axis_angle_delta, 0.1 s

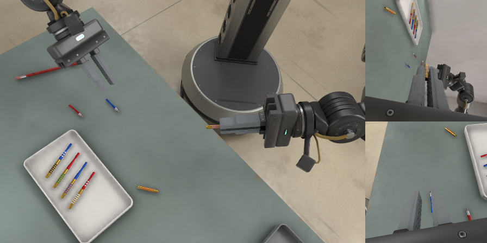R 538 -500 81, 49 56 -67, 80 -60 8, 16. L 644 -249 141, 6 -97 -25, -20 -26 95, 6. Camera 875 -381 636, -42 9 -90, -4 99 11

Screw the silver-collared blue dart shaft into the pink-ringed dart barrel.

right position: -1.6 -2.6 -3.1; rotation: -0.12 0.71 -0.70 8.5
left position: 0.0 0.0 0.0; gripper: 0.0
